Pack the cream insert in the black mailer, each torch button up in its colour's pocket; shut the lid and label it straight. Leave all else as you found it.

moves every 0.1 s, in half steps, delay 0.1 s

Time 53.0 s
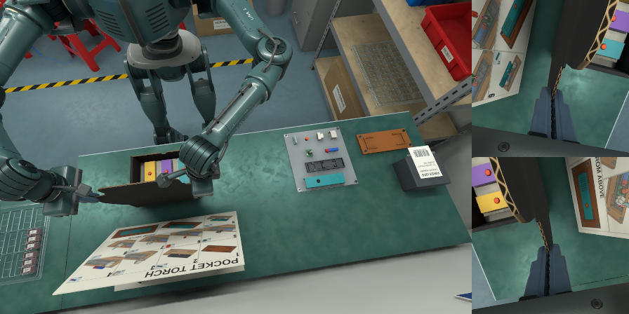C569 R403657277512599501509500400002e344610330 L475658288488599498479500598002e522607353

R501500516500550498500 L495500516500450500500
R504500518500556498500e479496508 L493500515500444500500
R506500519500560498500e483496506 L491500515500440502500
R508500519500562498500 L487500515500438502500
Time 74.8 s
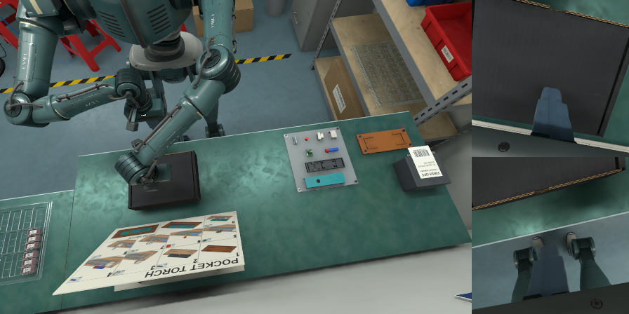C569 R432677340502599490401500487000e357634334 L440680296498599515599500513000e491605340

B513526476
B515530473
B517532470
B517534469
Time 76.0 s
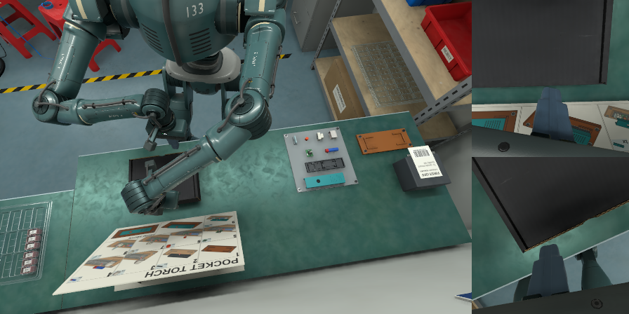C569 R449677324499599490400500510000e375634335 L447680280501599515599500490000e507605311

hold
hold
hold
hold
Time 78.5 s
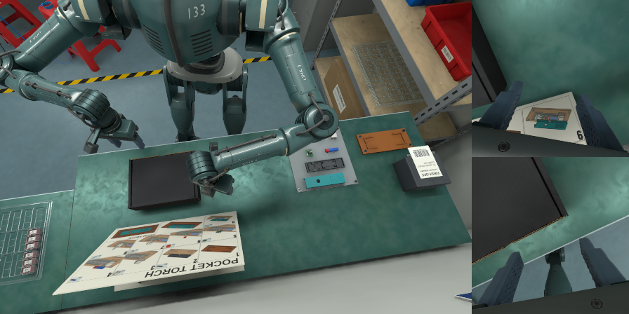C569 R407671323500600494400500510079e342623362 L492679291514599498592486464066e555624320

R404488496504500499500 L603500524491518493500
R402486498504500499500 L604498526492518491500
R404486498504500501500 L602498526492518491500
R404488496 L603498524490518491500
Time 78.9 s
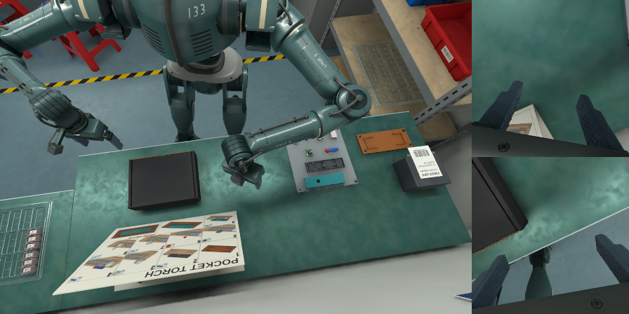C569 R386668322500600497400500509110e333616377 L515679297518598489586479453066e574620333

R408488497504502501500 L605498523490518491500
R416488498 L604498526490518491500
R433490497502500500500 L604498526491518493500
R451494498 L603498524491518493500
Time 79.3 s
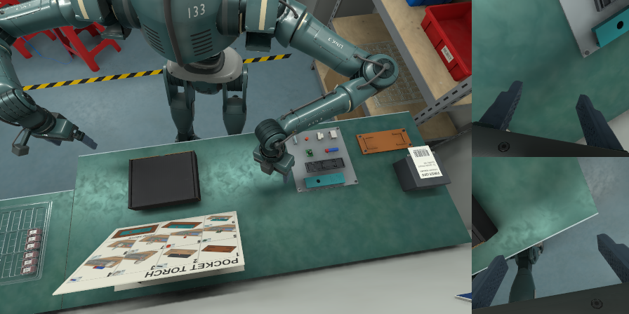C569 R368666321500600499401500510110e330611387 L537678302521596479577471444066e589614353

R471496499 L605498523490518491500
L597498523490516491500
L568498517493512495500
L534498509
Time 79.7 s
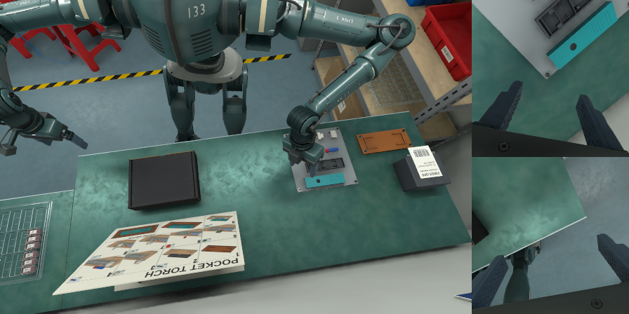C569 R365665321500600499400500510110e330611389 L557678307522593470568463437066e597606373

L519500505500502498500
L519500503500502498500
L521500505498504498500
L519500505
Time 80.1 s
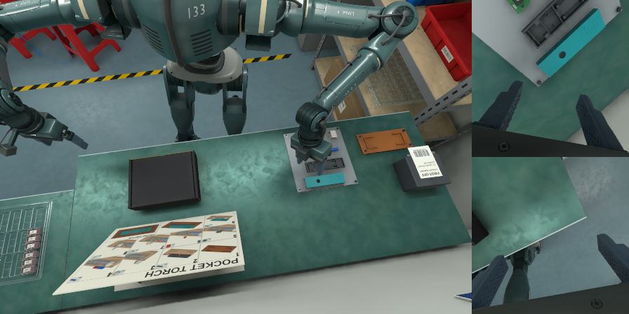C569 R365665321500600499400500510110e330611389 L561678308522592469567462436066e598604378

Re498500500 L519500507498502498500e501482516
Re498500500 L519500503498504498500e500474512
L519500505e497468509
L519500505498502498500e497464505
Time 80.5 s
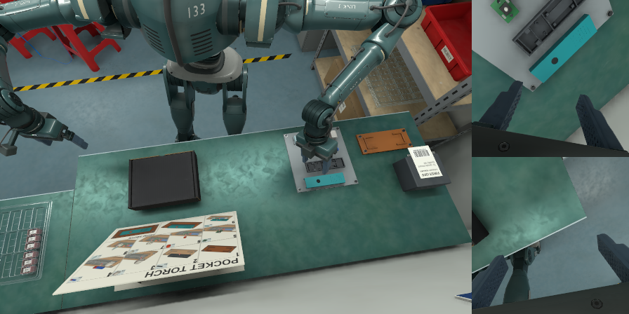C569 R365665321500600499400500510110e330611389 L565678309522592467565461435066e598599381

L530498507497506496500e496450511
L559498515495512495500e487408520
L588498520491516495500e473384519
L601498524491518493500e469390519
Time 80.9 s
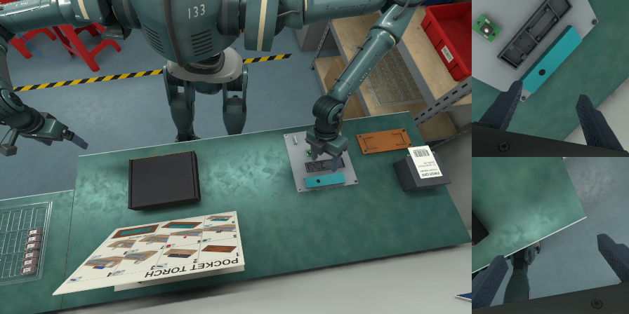C569 R365665321500600499400500510110e330611389 L578677312523589461558456432066e595581384

L601496524491518493500e467418509
L601496524491518493500e472440505
L602496526491520493500e484466511
L600498526489520494500e496492525
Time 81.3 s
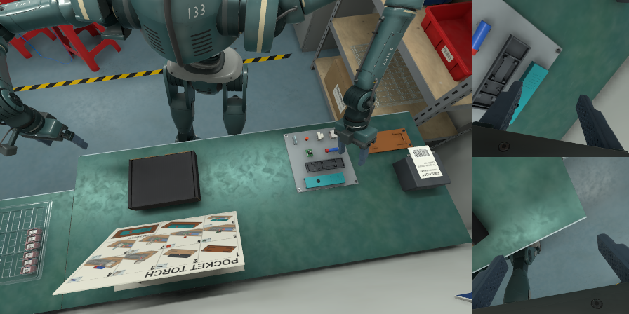C569 R365665321500600499400500510110e330611389 L600676317521585452546448428066e589568386

L600498526489518494500
L602496526491518493500
L602496526490518491500
L602496526490518491500e516558562
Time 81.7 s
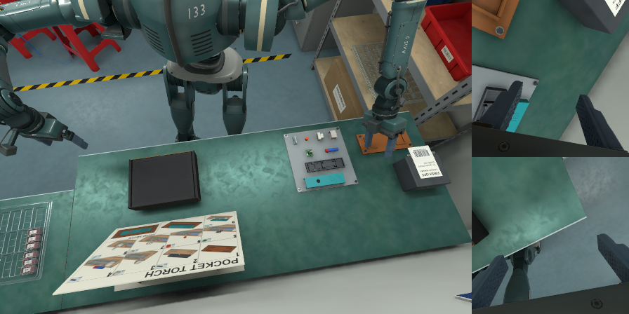C569 R365665321500600499400500510110e330611389 L623676323518580443533440427066e591574397

L599498524491518493500e516572560
L602498528491518493500e512578551
L598498526490516491500e510582537
L595496525490516491500e509584521
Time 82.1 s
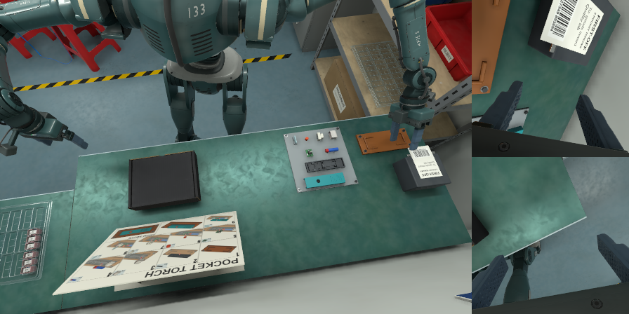C569 R365665321500600499400500510110e330611389 L644675328513575435520434428066e594590408

L587496522493516493500e507584507
L570498517493512495500e509568490
Re500498500 L551498512495506497500e506548485
L525496504
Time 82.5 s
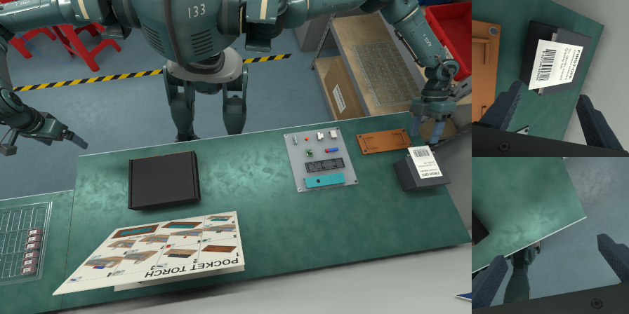C569 R365665321500600499400500510110e330611389 L659675332509571430510430430066e596605407

L508498501500500498500
hold
hold
hold
hold
